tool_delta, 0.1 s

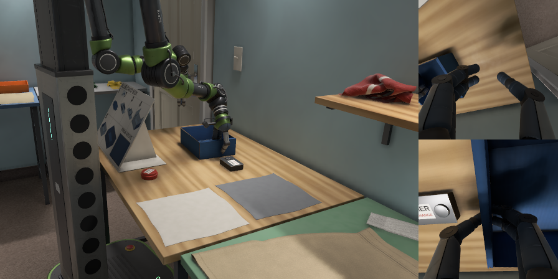R 64 505 1388, 1 100 -4, -43 5 90, 4, tips 0 -10 143, 12 11 145, -12 11 145. L -125 382 1714, 0 99 -13, 1 13 99, 31, tips 0 24 145, 12 -23 147, -12 -23 147. Base. Camera 537, 1 32 95, 100 -3 0

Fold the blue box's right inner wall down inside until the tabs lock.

R501483502501500500496t500502499i500499500m500499500 L497487501497503522502t500501500i500499500m500499500 B500500500
